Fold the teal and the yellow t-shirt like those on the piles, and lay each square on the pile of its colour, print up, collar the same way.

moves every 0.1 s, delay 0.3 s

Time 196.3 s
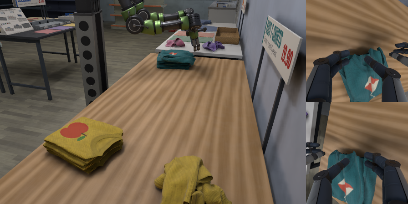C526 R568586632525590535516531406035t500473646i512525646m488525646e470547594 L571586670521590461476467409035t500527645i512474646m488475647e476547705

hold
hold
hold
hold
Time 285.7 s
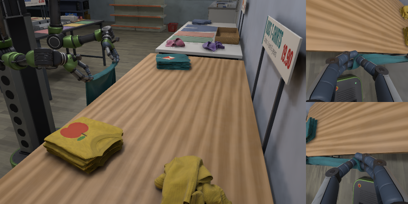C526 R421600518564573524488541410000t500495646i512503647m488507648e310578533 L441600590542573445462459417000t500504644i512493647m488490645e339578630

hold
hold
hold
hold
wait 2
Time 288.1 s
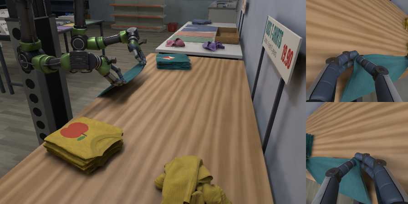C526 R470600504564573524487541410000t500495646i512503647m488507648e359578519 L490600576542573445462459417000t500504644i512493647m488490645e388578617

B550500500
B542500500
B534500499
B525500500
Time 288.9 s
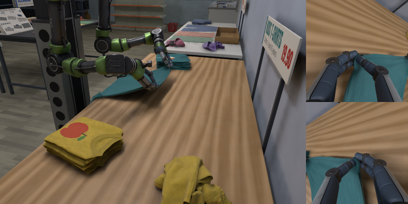C526 R504600494564573524487541410000t500495646i512503647m488506648e392577510 L524600566542573445462459417000t500504644i512493647m488490645e422578607

hold
hold
hold
hold
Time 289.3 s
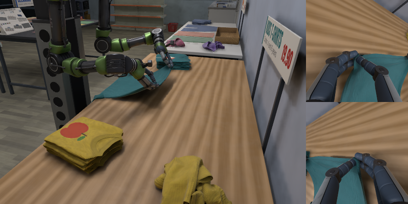C526 R502599494565572524487541410000t500495646i512503647m488506648e392578510 L523599566542572445462459417000t500504644i512493647m488490645e422578607

hold
hold
hold
hold
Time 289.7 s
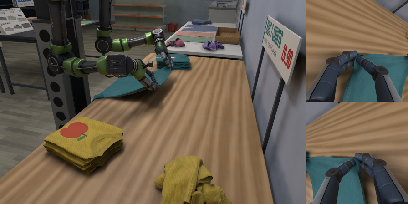C526 R503600494564573524487541410000t500495646i512503647m488506648e392578510 L524600566542573445462459417000t500504644i512493647m488490645e422578607

R505501498 L505501499
R510503497500500501500 L510503497501500501500
R518506494500500502500 L518506494
R524509492500500503500 L525508492501500502500
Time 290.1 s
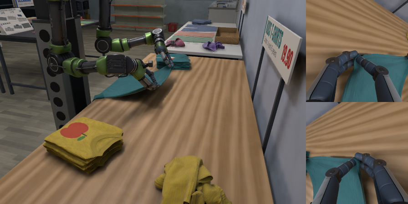C526 R503600494565573524487541410000t500495646i512503647m488506648e393578510 L524600566542573445462459417000t500504644i512493647m488490645e422578607

R529510490500499503500 L529510491501500502500
R531511489500499503500 L531510491502500503500
R531511489500499503500 L531511491502501503500
R530511490500500503500 L531511491
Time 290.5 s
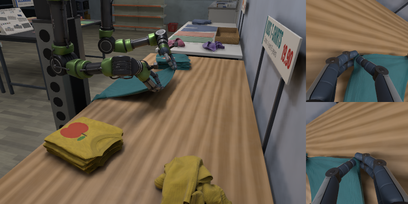C526 R510602492562574524486541410000t500495646i512503647m488506648e399579505 L531602564540574446463459417000t500504644i512493647m488490645e430579608

R529510490499500503500 L530510491502500502500
R530510490499500503500 L530510491502500502500
R530510490 L530510491502500503500
R530510489500500503500 L530510491
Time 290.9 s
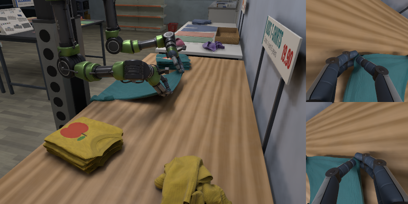C526 R521606488560576525486540410000t500495646i512503647m488506648e409579500 L542606561538576447463460416000t500503644i512493647m488490645e441579608

R530510489500500503500 L531510491502500502500
R530510490500500503500 L530510492502500502500
R525509492500499502500 L525509493
R520506494500499502500 L519507494501500502500
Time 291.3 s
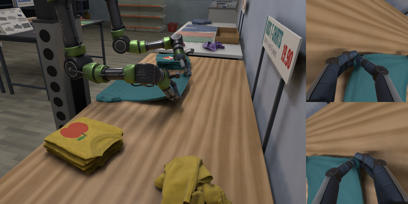C526 R531610485557578525485540409000t500495646i512503647m488506648e420578494 L552610558535578449464460415000t500503644i512493647m488490645e452577607

R511503496 L511503496
hold
hold
R499499500
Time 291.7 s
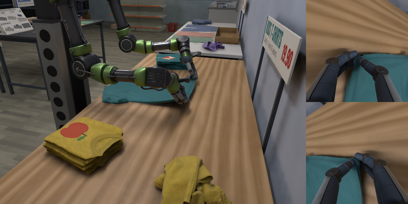C526 R539613483555580525485539409000t500495646i512503647m488506648e428576491 L560613556533580450465461415000t500503644i512493647m488490645e461575606

hold
hold
hold
hold
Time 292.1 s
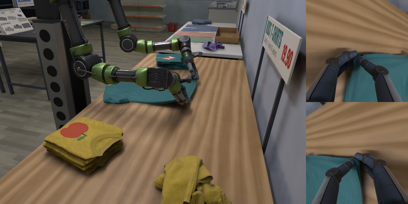C526 R539613483554580525484539409000t500495646i512503647m488506648e428576491 L560613556533580450465461415000t500503644i512493647m488490645e461575606

R499499499
hold
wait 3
R500503500498500502500 L501505501505500501500
R501507500497501504500 L502510501511499503500
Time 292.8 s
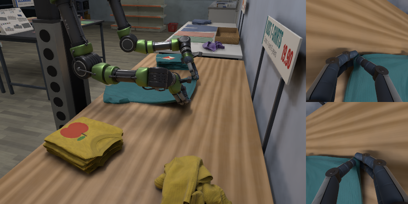C526 R539613482554580525484539409000t500495646i512503647m488506648e428576490 L560613556533580450465461415000t500503644i512493647m488490645e461575606

R502511499496501505500 L504514500515499504500
R503511499496501505500 L504515500516498505500
R502508499497500504500 L502511500512499503500
hold
R499501500499500501500
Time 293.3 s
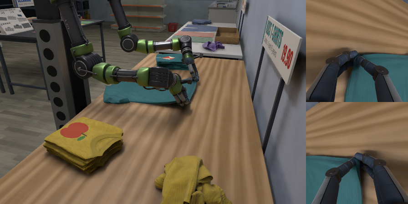C526 R539615482551583522482536408000t500495646i512503647m488506648e430575490 L561616556531586459467470411000t500503644i512493647m488490645e464574604

hold
L499499500
R499499500
hold
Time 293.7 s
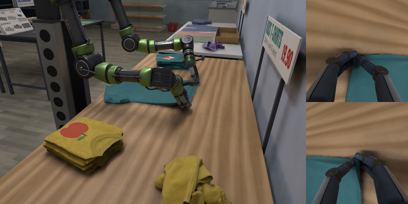C526 R540617482549585521481533408000t500495646i512503647m488506648e431575490 L561619556529590467468477408000t500503644i512493647m488490645e465574604

Lt500471479m500522489
Lt500482487i500517490m500514493
L499498501t500506498i500496497m500496499
L499497501t500523501i500482499m500483501
L499497501t500526502i500478500m500480502
L499495500t500522502i500481501
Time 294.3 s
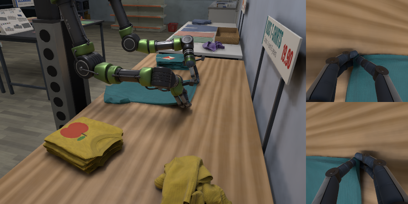C526 R540617482549585520481533408000t500495646i512503647m488506648e430575490 L561619556529590467468477408000t500504644i512493647m488490645e465574603

L499493500t500508501i500491501m500494501
L499489500t500501500i500498500
L499484500
L497478501
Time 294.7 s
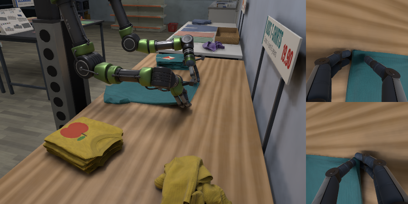C526 R540617482549585520481533408000t500495646i512503647m488507648e430575490 L561618556529590467468477408041t500530645i512472646m488472646e465574604

L494473502
L488471503
L484471505
L486479504
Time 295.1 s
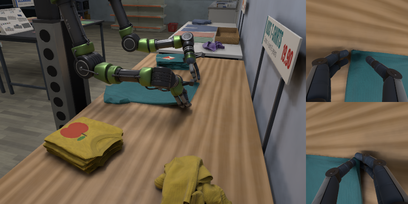C526 R540617482549585520481533408000t500495646i512503647m488507648e430575490 L561612556529590467468477408041t500530645i512472646m488472647e465574604

hold
L496496501
hold
hold
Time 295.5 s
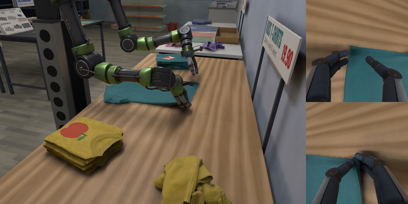C526 R540617482549585520481533408000t500495646i512503647m488507648e430575490 L557604557530590467468477408041t500529645i512472646m488472647e462575604

hold
L499498500
R499500500 L499496500
Re501494499 L499493500e502494500
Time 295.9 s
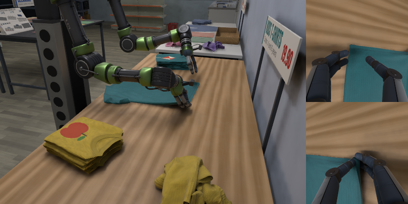C526 R540617482549585520481533408000t500495646i512503647m488507648e431575490 L557604558529590467468477408041t500529645i512472646m488472647e462575604

Re502489499 L499490500e502489500
Re502484499 L499487500e501485500
Re502482499 L499484500e501482500
Re502480499 L499481500e501480500
R499500501e503477499 L499477500e502477500
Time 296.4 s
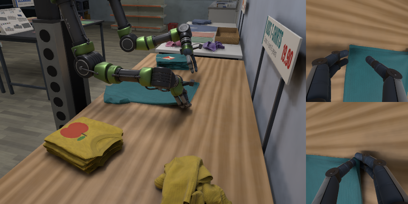C526 R540617482549585520481533408000t500495646i512503647m488507648e431572490 L557601557529590467468477408041t500529645i512472646m488472647e462573604

Re504474498 L499475501e502475500
Re505472498 L499473501e502473500
Re506471497 L499472501e502472500
Re507470497 L499471500e502472500
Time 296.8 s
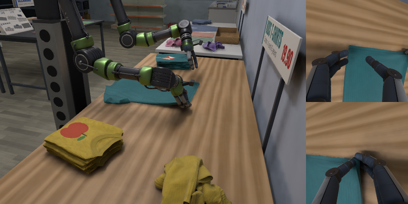C526 R540617482549585520481533408000t500495646i512503647m488507648e431565490 L557595557529590467468477408041t500529645i512472646m488472647e462566604

Re507470497 L499471500e502472500
Re508470496 L499471500e502472500
Re509469496 L499472500e502472500
Re510468495 L499473500e502472500
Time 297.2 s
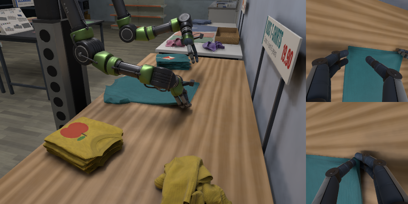C526 R540617482549585520481533408000t500495646i512503647m488507648e433556489 L557586558529590467468477408041t500529645i512472646m488472647e462557604

R499499500e511469495 L499474500e501473500
Re511471495 L499477500e501475500
Re510475495 L499480501e501479500
R499498500e509479496 L499483501e502482500
